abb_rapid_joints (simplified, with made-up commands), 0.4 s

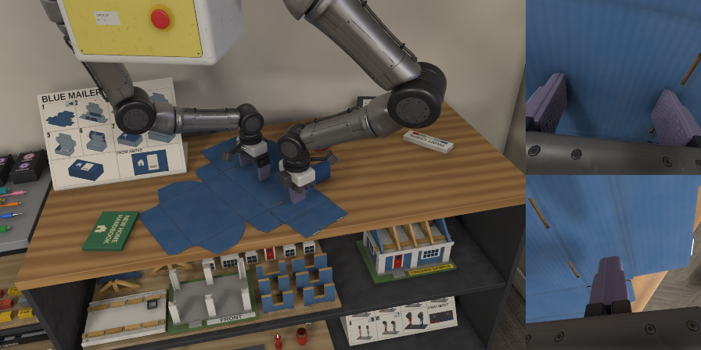R joints 4 50 -80 112 12 -62 -60, 134 -227 56, 2 2 -100, -67 -75 -3, 0. L joints 8 -2 -54 69 5 -76 14, 300 -47 15, 0 0 -100, 61 79 0, 94. Torso joints 709. Base. Camera -807 -489 824, 77 29 -58, 29 -95 -9
T_ROB_R: MoveAbsJ [4.0,49.7,-80.0,111.7,12.0,-62.2,-60.2], v10, fine, tool0;
T_ROB_R: g_MoveTo 0.0;
T_ROB_L: MoveAbsJ [8.0,-2.3,-53.7,68.8,5.3,-75.5,14.4], v10, fine, tool0;
T_ROB_L: g_MoveTo 93.5;
Set_torso [708.6];
Set_base [0.0,0.0,0.0];

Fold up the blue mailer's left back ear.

T_ROB_R: MoveAbsJ [-4.4,46.0,-81.6,111.0,1.6,-64.7,-52.0], v300, fine, tool0;
T_ROB_L: MoveAbsJ [8.1,-2.6,-53.7,67.3,5.3,-74.2,14.2], v20, fine, tool0;
T_ROB_L: g_MoveTo 94.0;
